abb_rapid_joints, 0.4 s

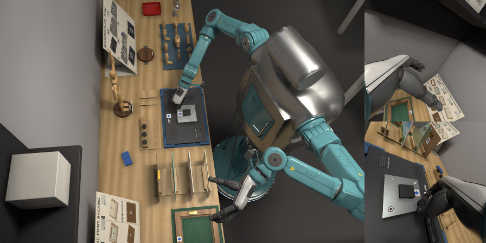R joints 11 67 -50 108 38 -25 19, 361 -310 56, 1 0 -100, 86 51 1, 11, tips 15 28 125, 15 64 125, 6 45 69. L joints -16 120 45 125 65 -72 156, 510 309 608, 79 -37 -49, -37 -92 11, 96, tips 15 12 123, 21 -106 124, 4 -106 125. Torso joints 391. Base. Camera 705 472 1591, -19 -40 -90, -92 38 3
T_ROB_R: MoveAbsJ [11.3,67.5,-50.1,107.7,38.2,-24.8,18.7], vmax, fine, tool0;
T_ROB_R: g_MoveTo 11.4;
T_ROB_R: Set_thumb [14.9,28.4,124.6];
T_ROB_R: Set_index [15.4,64.5,125.5];
T_ROB_R: Set_middle [6.3,45.0,69.4];
T_ROB_L: MoveAbsJ [-15.8,120.1,45.4,124.8,64.8,-71.7,155.7], vmax, fine, tool0;
T_ROB_L: g_MoveTo 96.0;
T_ROB_L: Set_thumb [15.2,12.0,123.1];
T_ROB_L: Set_index [21.2,-105.6,124.2];
T_ROB_L: Set_middle [4.1,-106.2,125.3];
Set_torso [391.1];
Set_base [0.0,0.0,0.0];

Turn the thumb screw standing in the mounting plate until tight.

T_ROB_R: MoveAbsJ [11.2,67.4,-50.1,107.8,38.0,-25.0,18.8], vmax, fine, tool0;
T_ROB_R: g_MoveTo 14.6;
T_ROB_R: Set_thumb [5.1,27.3,124.4];
T_ROB_R: Set_index [25.8,66.0,125.3];
T_ROB_R: Set_middle [6.3,44.9,68.6];
